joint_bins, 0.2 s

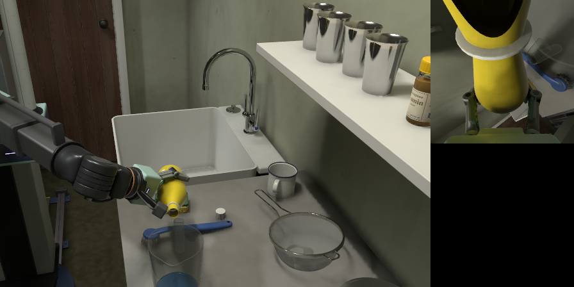R joints -30 94 152 152 58 -90 12, 617 558 183, -40 75 -53, 13 -52 -84, 64. Torso joints 676. Base. Camera 1453 413 770, -84 24 -48, 27 96 2

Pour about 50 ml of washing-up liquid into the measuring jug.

130 128 131 131 138 122 138 157 128 128 128 128
